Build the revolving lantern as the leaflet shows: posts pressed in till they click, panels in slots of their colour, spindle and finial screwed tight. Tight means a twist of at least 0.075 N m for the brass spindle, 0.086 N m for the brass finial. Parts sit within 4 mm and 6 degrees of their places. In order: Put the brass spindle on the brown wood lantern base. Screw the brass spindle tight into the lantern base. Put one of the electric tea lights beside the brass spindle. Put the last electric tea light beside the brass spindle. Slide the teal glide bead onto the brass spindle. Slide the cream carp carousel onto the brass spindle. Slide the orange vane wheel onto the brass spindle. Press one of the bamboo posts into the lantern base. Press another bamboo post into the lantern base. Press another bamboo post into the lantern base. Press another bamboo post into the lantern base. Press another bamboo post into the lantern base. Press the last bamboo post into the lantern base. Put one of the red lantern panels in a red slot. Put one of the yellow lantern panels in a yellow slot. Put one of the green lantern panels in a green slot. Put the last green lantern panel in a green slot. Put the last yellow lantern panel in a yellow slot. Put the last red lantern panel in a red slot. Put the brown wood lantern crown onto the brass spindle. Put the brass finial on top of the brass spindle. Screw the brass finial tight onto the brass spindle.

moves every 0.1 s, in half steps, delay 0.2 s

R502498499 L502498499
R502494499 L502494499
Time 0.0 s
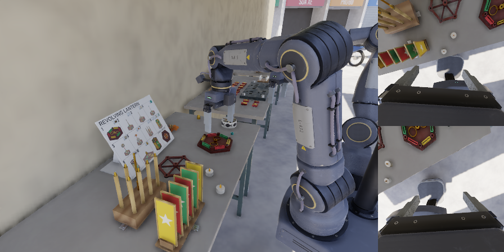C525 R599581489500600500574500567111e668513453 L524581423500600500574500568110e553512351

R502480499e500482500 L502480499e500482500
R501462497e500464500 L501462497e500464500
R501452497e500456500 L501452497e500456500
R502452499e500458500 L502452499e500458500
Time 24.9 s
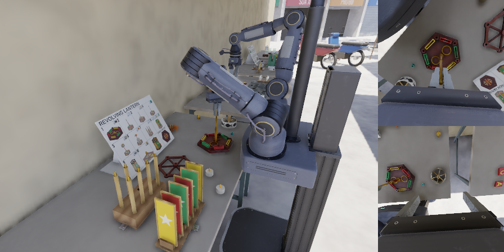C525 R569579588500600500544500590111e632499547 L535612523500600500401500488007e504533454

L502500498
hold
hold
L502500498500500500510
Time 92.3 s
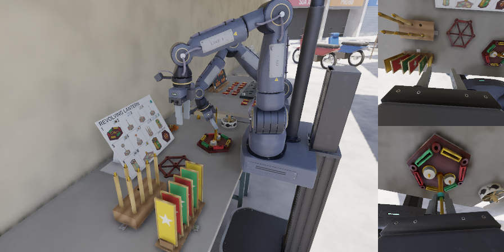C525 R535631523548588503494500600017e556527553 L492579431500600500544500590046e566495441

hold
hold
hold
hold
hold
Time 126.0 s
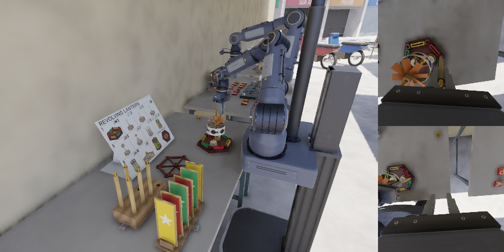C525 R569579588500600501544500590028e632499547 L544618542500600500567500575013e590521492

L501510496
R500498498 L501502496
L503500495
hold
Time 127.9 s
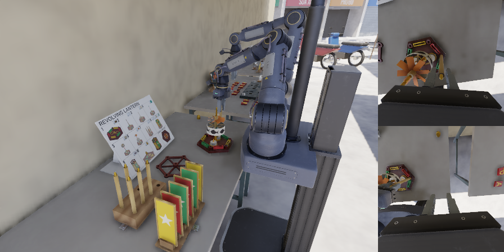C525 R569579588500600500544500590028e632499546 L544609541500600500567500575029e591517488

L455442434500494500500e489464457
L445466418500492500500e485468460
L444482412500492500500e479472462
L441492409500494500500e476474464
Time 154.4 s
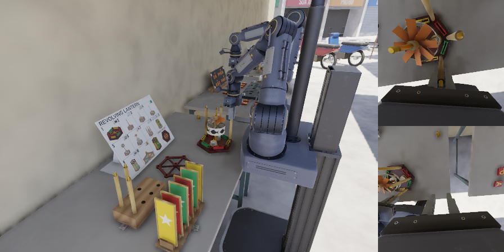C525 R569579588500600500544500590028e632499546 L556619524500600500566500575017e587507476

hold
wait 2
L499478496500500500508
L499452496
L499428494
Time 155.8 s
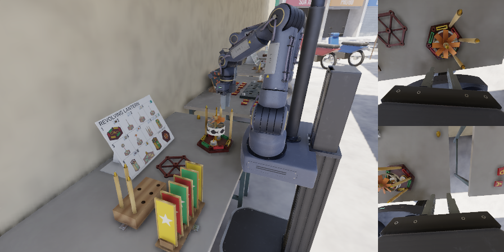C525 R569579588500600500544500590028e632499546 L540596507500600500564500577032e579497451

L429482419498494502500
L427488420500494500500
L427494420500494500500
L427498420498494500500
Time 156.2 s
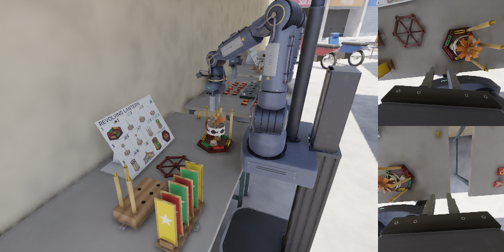C525 R569579588500600500544500590028e632499546 L525592490500600500561500579032e571495440

L427502420498494502500e472500486
L428506424500494502500
L426510422500492502500
L424512423498492500500
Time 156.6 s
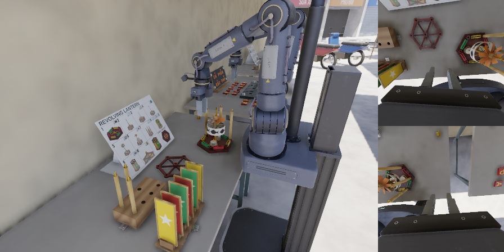C525 R569579588500600500544500590028e632499546 L509592473500600500557500582032e564495435

L428512426498494500500
L426514422500494502500
L426514422500494502500
L426512422498494500500e444516525
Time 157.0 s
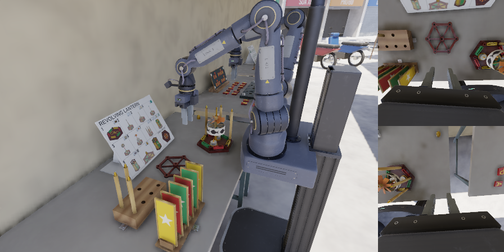C525 R569579588500600500544500590028e632499546 L492595457500600500553500585032e555496437

L428512426e440520524
L426512424500496502500e436524514
L426512424500496502500
L427512422500496502500
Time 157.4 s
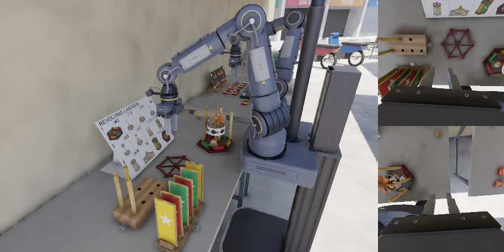C525 R569579588500600500544500590028e633499546 L476598441501600500550500587032e541500441

L427512422
L428510424500498502500
L428512424500496500500
L431512429
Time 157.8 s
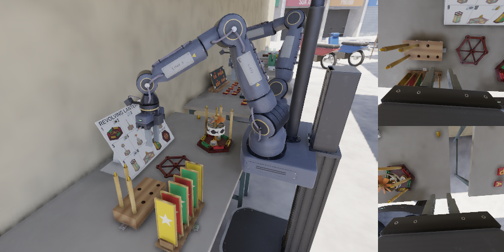C525 R569579588500600500544500590028e633499546 L459600424500600500548500588032e525508440

L436510434498498502500e437550485
L452506449498498502500
L468504464500498502500
L484502481
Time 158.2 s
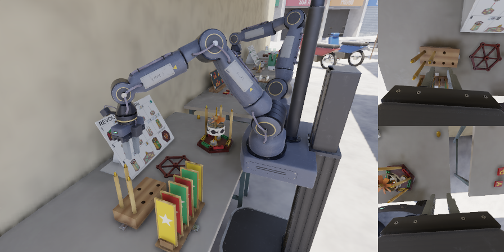C525 R569579588500600501544500590028e633499546 L444603410500600500546500589032e512519436

hold
hold
hold
hold
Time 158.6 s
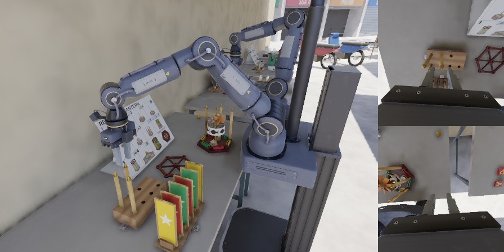C525 R569579588500600501544499590028e633499546 L441604406500600500545500589032e510521435

hold
hold
L504498501
hold
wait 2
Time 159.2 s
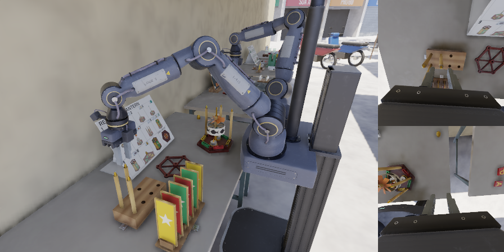C525 R569579588500600501544499590028e633499546 L441604406500600500545500589032e510520435

L502518500
L502540500
L500556500
L502562500
L502558502
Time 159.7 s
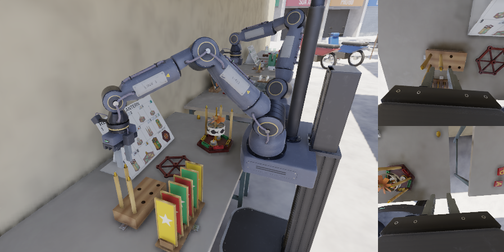C525 R569579588500600501544499590028e633499546 L441609407500600500545500589032e508523435

L502540500
L502520500500498500500
hold
hold
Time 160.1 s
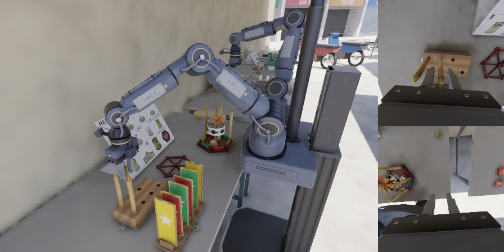C525 R569579588500600501544499590028e633499546 L441621406500600500545500589032e505526435

hold
L504498499500500500468
hold
L502498500
hold
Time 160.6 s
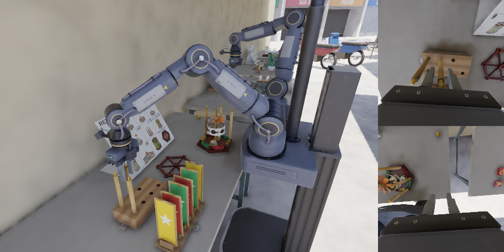C525 R569579588500600501544499590028e633499546 L441621407500600500544500590032e505526435

hold
hold
hold
hold
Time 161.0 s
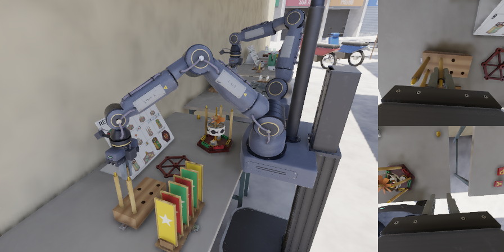C525 R569579588500600501544499590028e633499546 L441621407500600500544500590013e505527435

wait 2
L502476500
L502450500e514484507
L502422502
L505408505
L517406523
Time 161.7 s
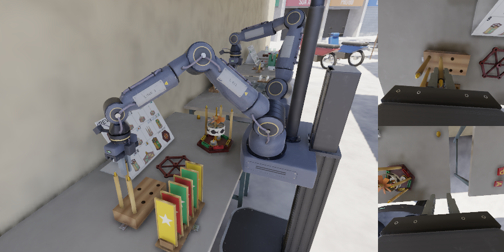C525 R569579588500600501544499590028e633499546 L441614407500600500544500590013e506525435

L532420544
L547448565
L556472580
L560488587e561460534
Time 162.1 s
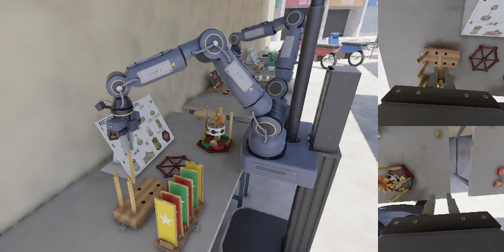C525 R569579588500600501544499590028e633499546 L447595416500600500544500590013e519513438

L562494587
L563496589
L561498589
L559502591
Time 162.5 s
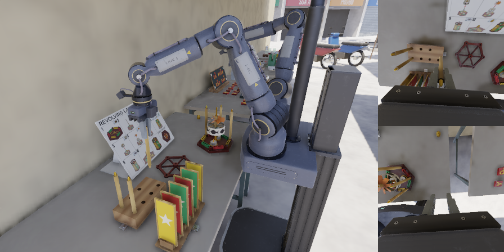C525 R569579588500600501544499590028e633499546 L460593435500600500544500590013e532504443

L558506588e544484525
L561510591e543488529
L559510590
L556512588
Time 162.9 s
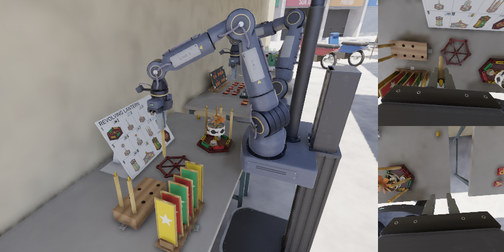C525 R569579588500600501544499590028e633499546 L472594452500600500544500590013e541501447

L556514588
L557514592500502500500
L557514590e534502542
L556516588e533506546
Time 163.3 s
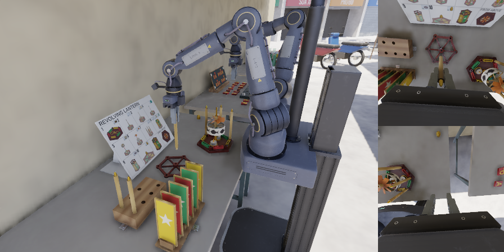C525 R569579588500600501544499590028e633499546 L485598475500600499545501589013e550500455

L559520590
L556522588
L556524586
L553528585
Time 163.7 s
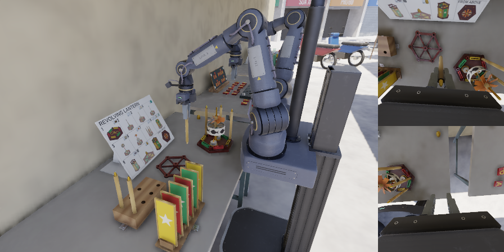C525 R569579588500600500544500590028e633499546 L498602494500600499545501589013e557502465

L553530585e528522553
L550528579e528524551
L546526572
L534526550
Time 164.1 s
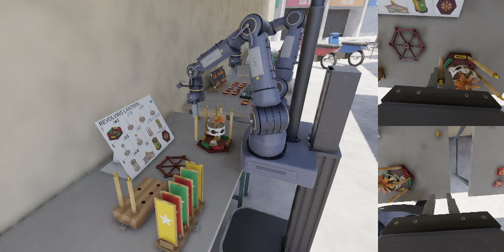C525 R569579588500600500544500590028e633499546 L509609513500600499545501589013e563506476

L521524528
L508514510
hold
hold
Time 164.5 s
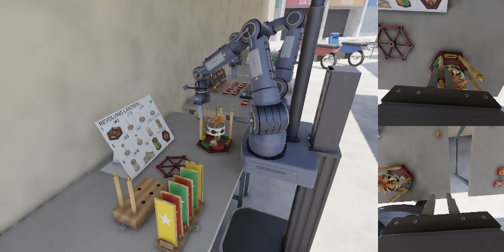C525 R569579588500600500544500590028e633499546 L514614521500600499545501589013e564509481

hold
hold
hold
L499498494
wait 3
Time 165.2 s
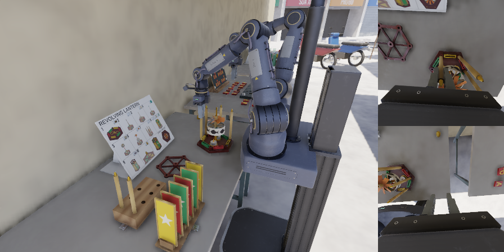C525 R569579588500600500544500590028e633499546 L514614520500600499545500589013e564510481

L502500498
L502502500
L500506502
L500510502
L502510498
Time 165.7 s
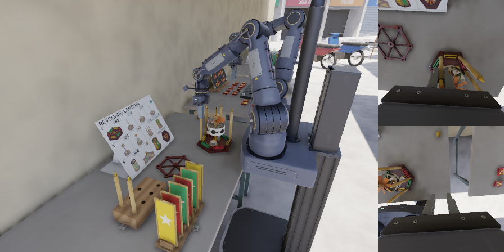C525 R569579588500600500544500590028e633499546 L514614521500600499545501589013e564510482

L501510496
L502510498
L502510498
hold
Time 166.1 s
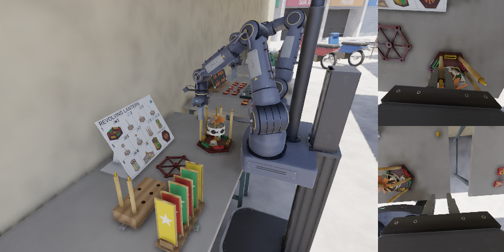C525 R569579588500600500544500590028e633499546 L514617521500600500545500589013e563511483

hold
hold
L502506498
L502512498
L502518498
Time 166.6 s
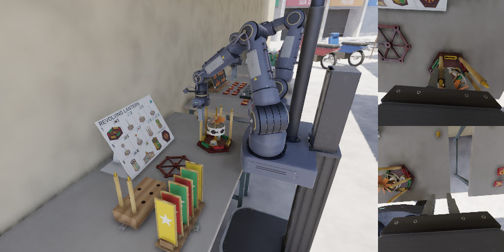C525 R569579588500600500544500590028e633499546 L514618521500600500545500589013e563511483

L502522498
L502522498
L502520498
L503510497
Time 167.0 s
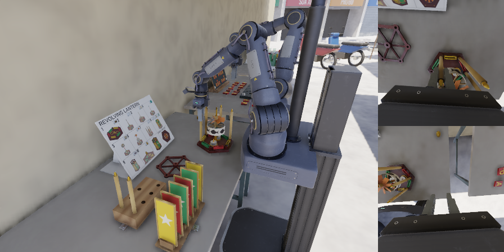C525 R570579588500600501544500590028e632499546 L514618521500600500545500589013e562511484

L503500497
L503498497
hold
hold
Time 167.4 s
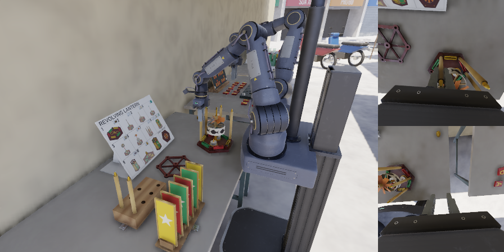C525 R569579588500600500544500590028e632499546 L514619521500600500545500589013e563511483

hold
L502498498500500500511
hold
hold
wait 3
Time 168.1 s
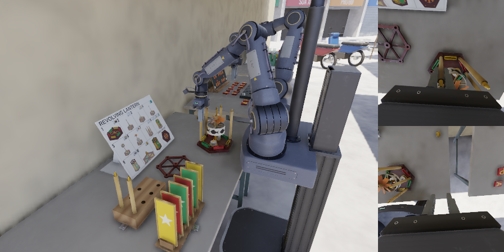C525 R569579588500600500544500590028e633499546 L514619521500600500545500589023e563511483

hold
hold
L502476498500500500508
L501448496
L497428488e518476469
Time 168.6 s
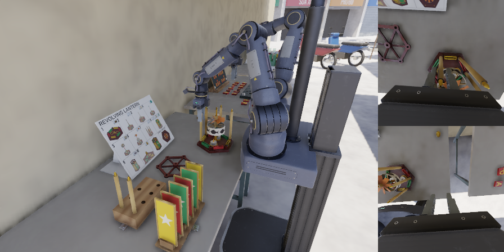C525 R569579588500600500544500590028e633499546 L514617521500600500545500589024e563510482

L491420475e516474462
L477432450
L462448420
L455462406
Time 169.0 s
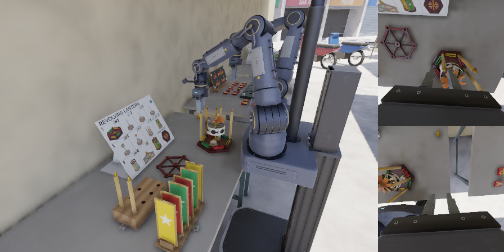C525 R569579588500600500544500590028e633499546 L511601516500600500545500589032e566504473

L456466403
L456474403e483482449
L456482401
L455490397
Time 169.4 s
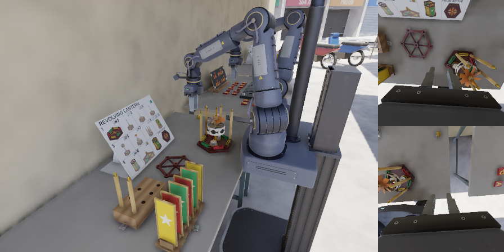C525 R569579588500600500544500590028e632499546 L501594496500600500545500589032e561499460

L455498397
L457504399
L457508397e472500467
L457510397
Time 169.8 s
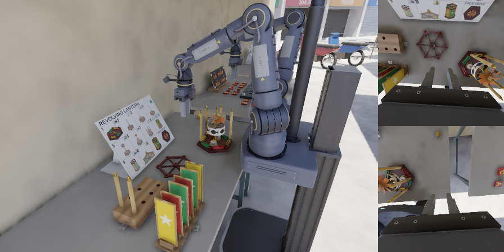C525 R569579588500600500544500590028e632499546 L491593474500600500545500589032e555497449

L456510401
L454510402
L453510400
L456510401
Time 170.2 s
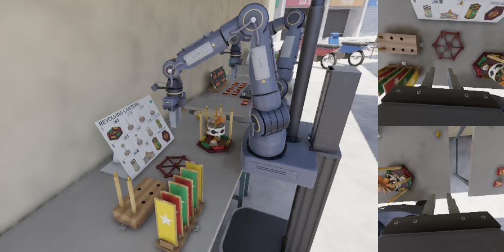C525 R569579588500600500544500590028e633499546 L481596452500600500545500589032e548498442

L454510402e453516492
L452512402
L452512404
L451512400
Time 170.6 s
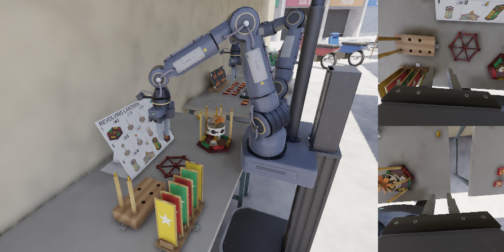C525 R569579588500600500544500590028e633499546 L470598431500600500545500589032e538501439

L451512400
L454512402
L455510406e438542481
L456510409e440546478
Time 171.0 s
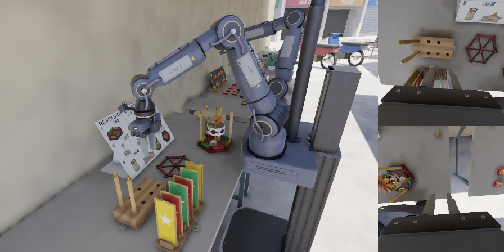C525 R569579588500600500544500590028e633499546 L459601409500600500545500589032e525508434

L459510417498500500500
L469508433
L479504453
L491500475
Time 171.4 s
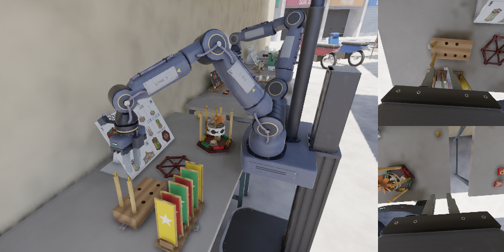C525 R569579588500600501544500590028e633499546 L450603392501600500545500589032e514517429

L498500492
hold
hold
hold
hold
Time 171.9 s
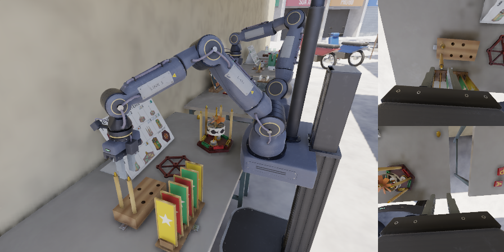C525 R569579588500600501544499590028e633499546 L448604389500600500545500589032e512519427

L502496502
L503496503
hold
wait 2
L502520500
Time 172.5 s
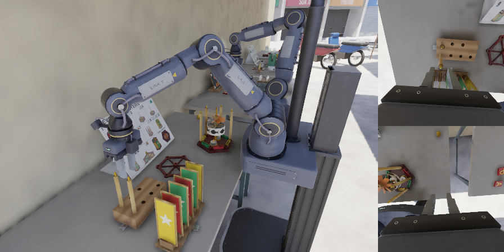C525 R569579588500600501544499590028e633499546 L448603389500600500545500589032e512519427

L502542500
L502558500
L502562500
L504554499
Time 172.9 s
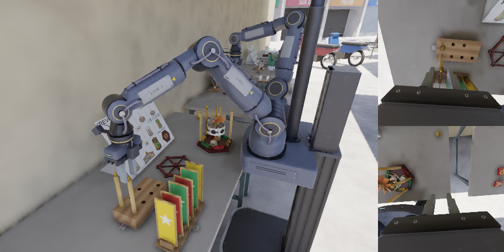C525 R569579588500600501544499590028e633499546 L448612389500600500545500589032e510522427

L504542499
L502522500
hold
hold
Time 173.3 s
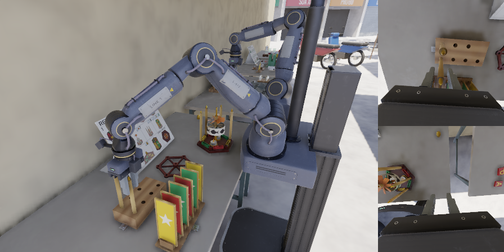C525 R569579588500600501544499590028e633499546 L448621389500600500545500589032e507525427

hold
L502498500502500500468
hold
hold
hold
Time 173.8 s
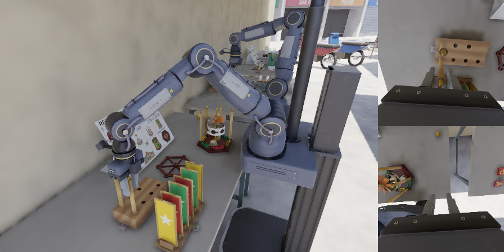C525 R569579588500600501544499590028e633499546 L449621389500600500545499589032e506525426

hold
hold
hold
hold
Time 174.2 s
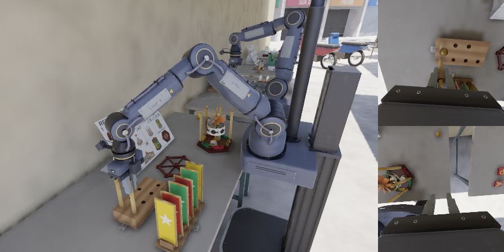C525 R569579588500600501544499590028e633499546 L448621389500600501545499589013e506525426

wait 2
L502476502
L502450502
L504426501e521474510
L507414505
L519412520500500500500
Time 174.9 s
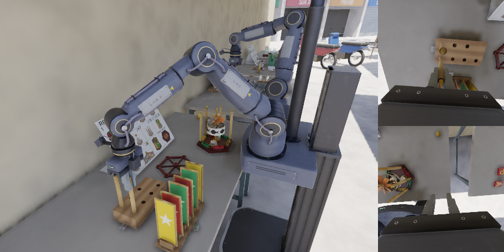C525 R569579588500600501544499590028e633499546 L448614389500600500545500589013e510522427

L535420537500502500500
L555444555
L566470569500504500500
L570486575
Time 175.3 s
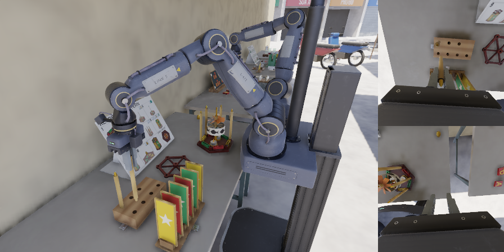C525 R569579588500600501544499590028e633499546 L452598393500600500546500589013e517514429

L572492576500504498500
L572496576500506498500e576466500
L570496577e572472490
L569498579502504500500e569476477
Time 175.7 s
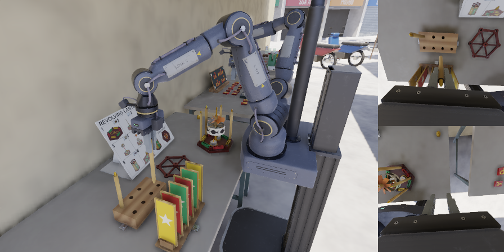C525 R569579588500600501544499590028e633499546 L469594411500600500549500587013e539501430

L568500577502504500500
L571502579500504498500
L569502579500504498500
L569506581500504500500
